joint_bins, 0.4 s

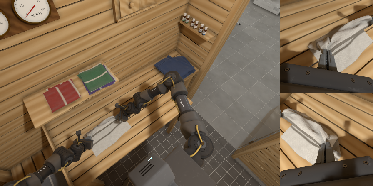R joints 87 37 -122 105 -20 -20 -80, 571 -154 105, 42 43 -80, 72 -70 0, 2. L joints 86 27 -120 103 -23 -24 -74, 572 81 106, 42 -44 -79, -73 -69 0, 3. Torso joints 806. Base. Camera 122 47 1189, 39 -37 -85, -66 -75 2

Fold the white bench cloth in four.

116 133 123 138 138 113 119 3 117 125 125 136 132 110 128 0 129 128 128 128
